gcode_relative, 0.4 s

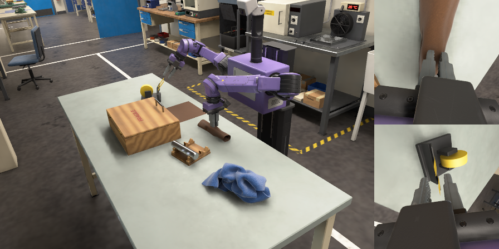R 447 -336 1039, 57 -25 -78, 72 -31 62, 25. L 439 166 926, 0 0 -100, -100 -4 0, 10. Base. Camera 1118 1264 1644, -38 -79 -48, -88 47 -8

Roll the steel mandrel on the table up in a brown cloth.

T2 G91 G1 X7.6 Y0.1 Z0.0 A-0.1 B-0.2 C0.0 S9.8
